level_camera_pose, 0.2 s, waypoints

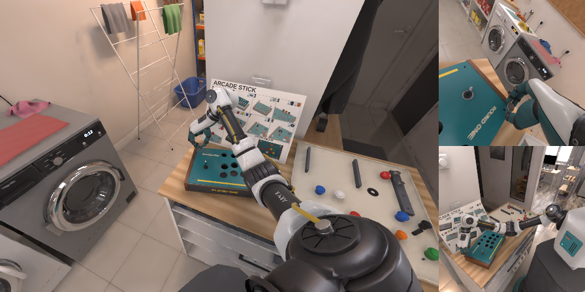R -70 518 556, 0 100 0, -99 0 -13, 13, tips 15 33 124, 24 61 125, 6 62 125, -10 43 56, -22 42 51. Base. Head -38 42. Camera 611, 1 69 73, 100 -1 0
R482630389500600500401500487013t500500500i500500500m500500500r500500500l500500500 B500500500 E500500

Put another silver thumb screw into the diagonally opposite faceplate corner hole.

R482631389500600500401500487000t501511497i499495498m500495498l501500500
